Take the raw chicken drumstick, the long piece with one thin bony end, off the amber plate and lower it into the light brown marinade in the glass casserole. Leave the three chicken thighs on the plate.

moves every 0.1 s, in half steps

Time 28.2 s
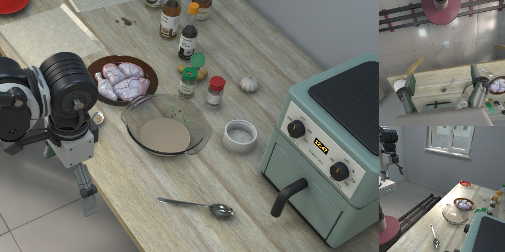C547 R474714411500600500442500582126e366614358

hold
R499502508500502500500
R501506520500506500495
R502514546500514500500
R502524574500524500491
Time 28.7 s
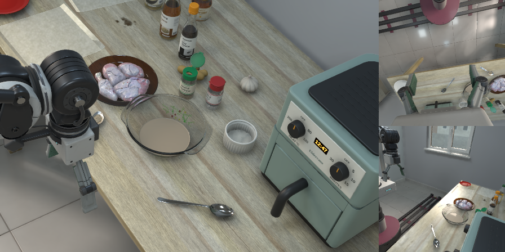C547 R474715414500600500445500584121e368613358

R503532599500532500500
R505536617500536500495
R504538625502538501500
R505540630502540501495
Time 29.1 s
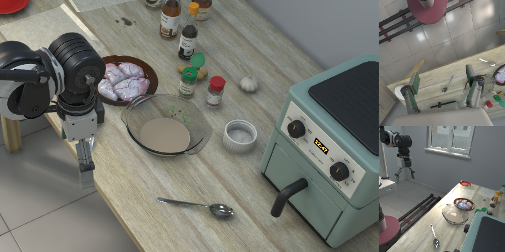C547 R475721433500600499463501593111e379613365

R503540629502540501500
R505540630502540501496
R505540630502540501500
R505540630502540501495
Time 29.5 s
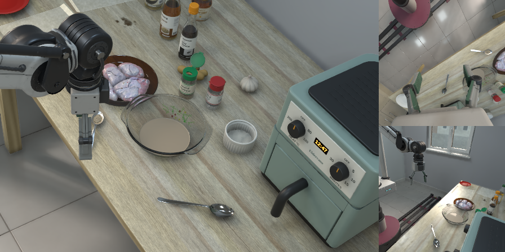C547 R476728455500600499486501599102e392615377

R505542630502540501500
R503540627500540500495
R505540628501542498500
R505540628503542499495
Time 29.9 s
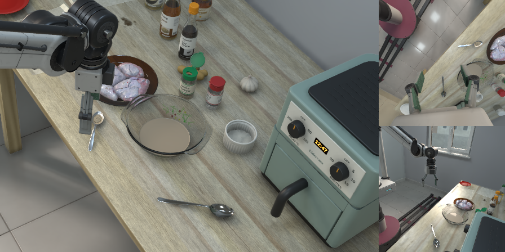C547 R477735477500600499511501599092e402620392

R505540630503540499500
R503540629502540501496
R503540629502540501500
R504540627502540501495
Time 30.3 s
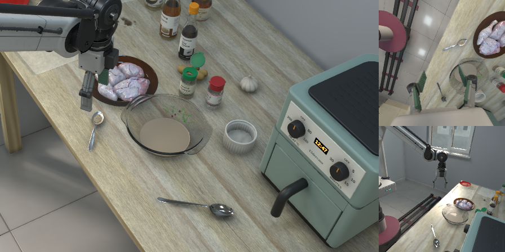C547 R477742499500600499534501594084e410628408

R505540628502540501500
R505542628500540500496
R503544627501538498500
R504548625501538498495
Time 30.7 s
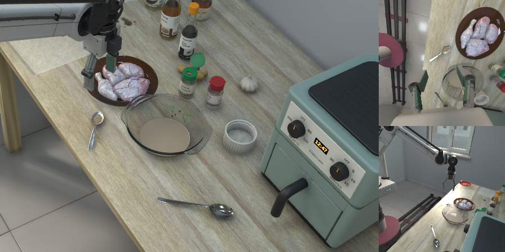C547 R478749521500600499556501583075e415640424

R504558621503538499500
R505568617502540501495
R504576604502542501500
R503578589503540499500
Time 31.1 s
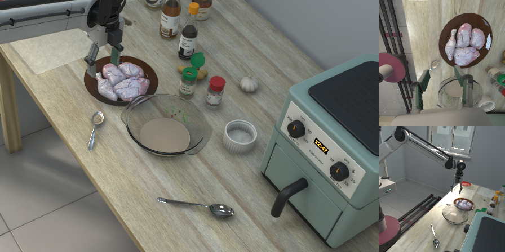C547 R479760542499600499574501568065e420655439

R501570565503534499500
R500554540503524499500
R501534520500516500500
hold
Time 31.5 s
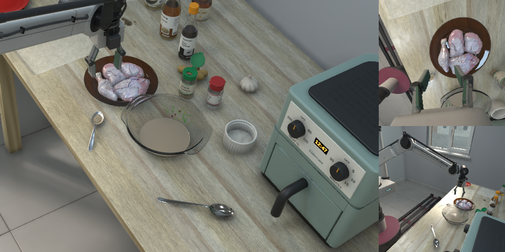C547 R479770550500600500584500554065e422666446

hold
hold
R500502500500500500495
R499512502
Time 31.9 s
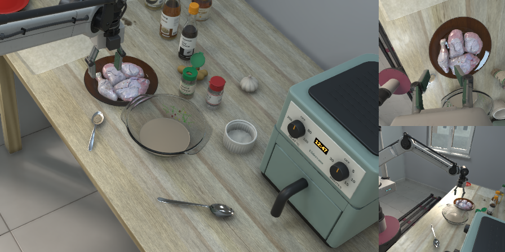C547 R479771551500600500585500553063e422666446

R499526504500500500489
R500548506
R500562506500500500497
R500564504
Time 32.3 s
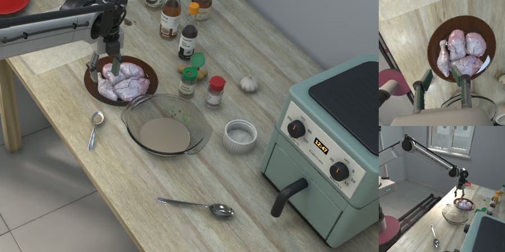C547 R479778551500600500585500553050e423670448

R499558502
R498546499
R498540499500500500491
R498530499
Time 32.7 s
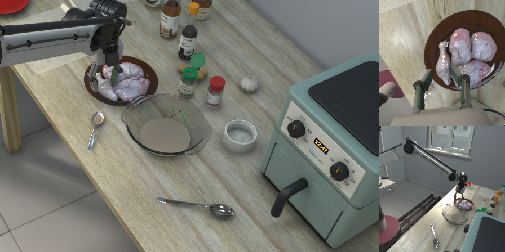C547 R479787552500600500585500553044e424674450

R498524499
R498516499
R498512499500500500500
hold
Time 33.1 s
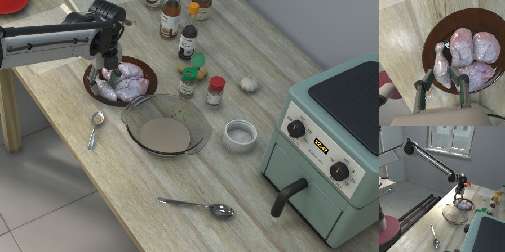C547 R479789552500600500585500553041e424676451

R500504500500500500490
hold
hold
R500502500499500502495
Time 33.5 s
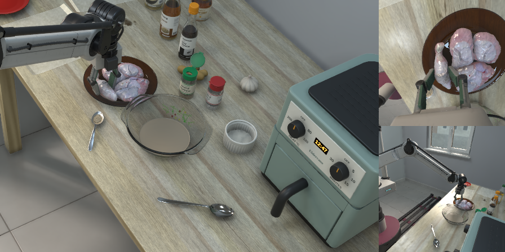C547 R479789552501600500585499553033e424676451

hold
hold
hold
hold
R500494500500500500496
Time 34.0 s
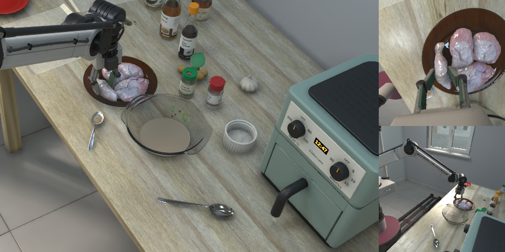C547 R479789552500600500585500553031e424676451

R501484498500500500509
R501466496
R504448495
R510430491
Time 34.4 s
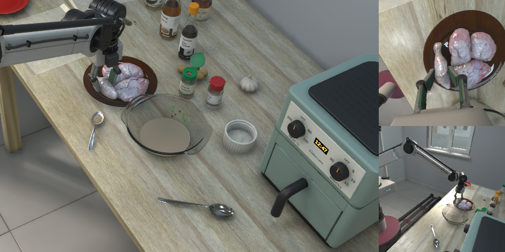C547 R479785551500600500585500553032e424673450

R516418487
R519418484
R520424482
R516442485
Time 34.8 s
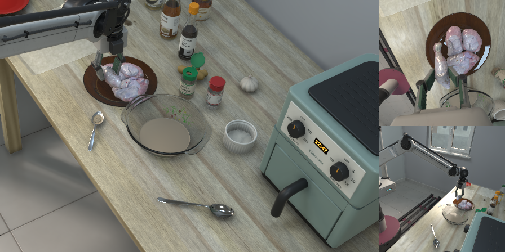C547 R482771549500600500585500553032e423666445

R512460490
R506478496
R503490499
hold
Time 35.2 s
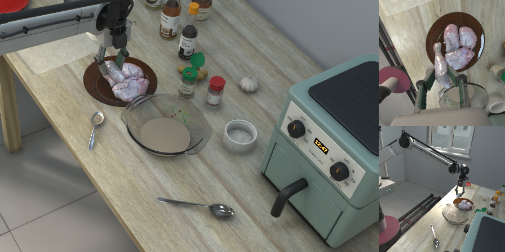C547 R483766548500600500585500553032e423663444

hold
hold
R510500491
R523500479
R548498458
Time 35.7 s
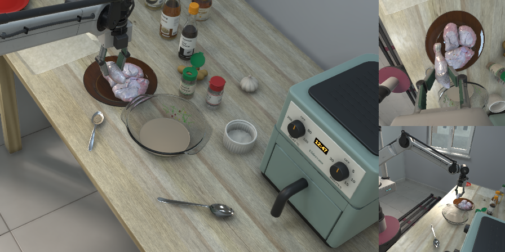C547 R485766546500600500585500553032e424663443

R572496439
R590496425
R600496416
R602496410
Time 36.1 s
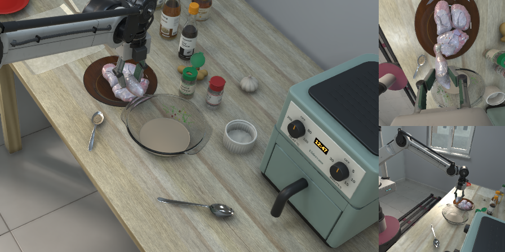C547 R498766535500600500585500553032e429661437

R605496409
R605504409
R601518414
R582542430
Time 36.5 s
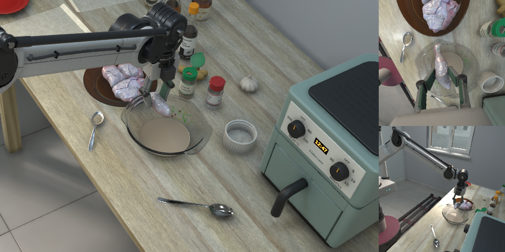C547 R516766519500600500585500553032e437660431

R559564450
R534584472
R516590487
R503582497
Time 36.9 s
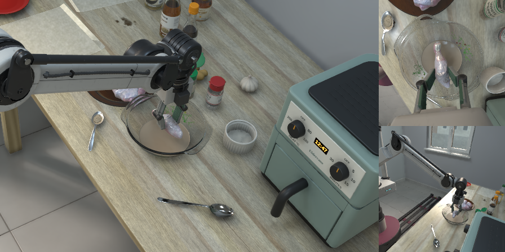C547 R524779513500600500585500553032e443666430

R500564500
R500544500
R500532500
R500518500
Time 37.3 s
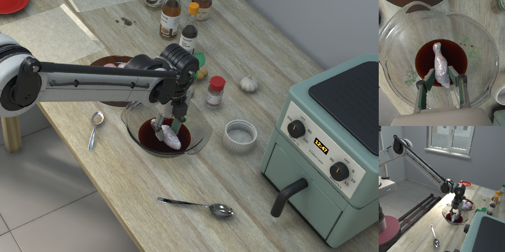C547 R524788513500600500585500553032e445671432

hold
hold
hold
R500502500500500500529
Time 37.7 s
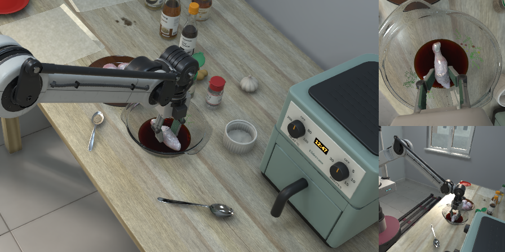C547 R524789512500600500585500553032e445672433

hold
hold
hold
hold
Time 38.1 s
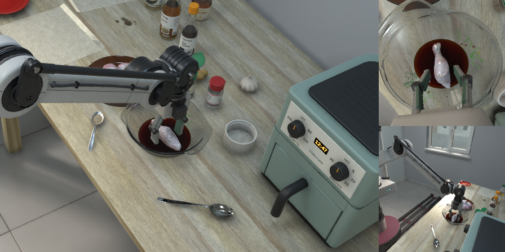C547 R524789512500600500585500553061e445672433

hold
R500494500
R500484500
R500462500500500500505
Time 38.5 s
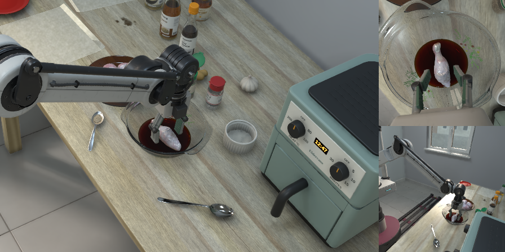C547 R524788513500600500585500553061e445671433

R500438500
R500412500500500500510
R498394499
R498388499500500500514
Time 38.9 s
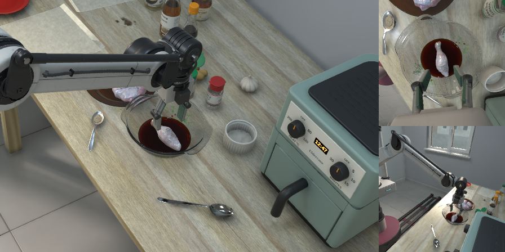C547 R524773513500600500585500553064e443665430

R498392499
R500412500500500500507
R500436500
R500462500
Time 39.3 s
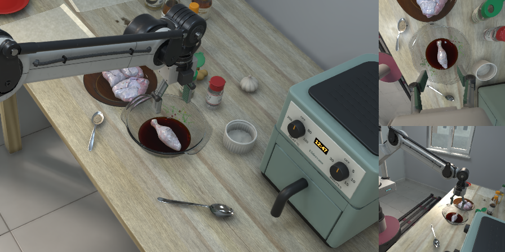C547 R524758512500600500585500553076e439658427

R500482500
hold
hold
hold
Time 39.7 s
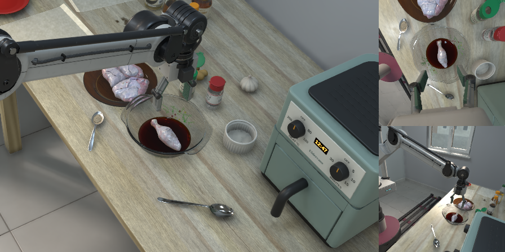C547 R524757512500600500585500553076e439657426

hold
hold
hold
hold
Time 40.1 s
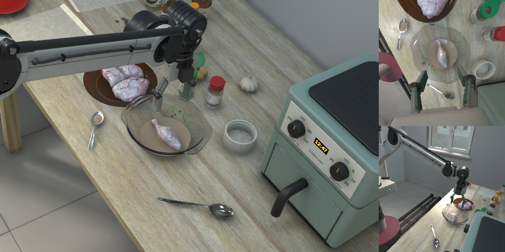C547 R524757512500600500585500553076e439657426

hold
hold
hold
hold
hold
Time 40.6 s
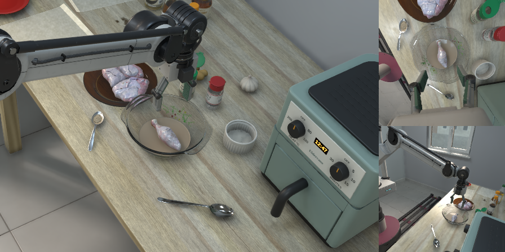C547 R524757512500600500585500553076e439657426

hold
hold
hold
hold
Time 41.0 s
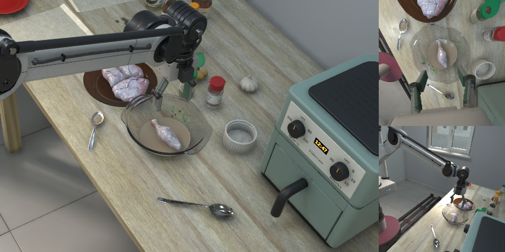C547 R524757512500600500585500553076e439657426

done
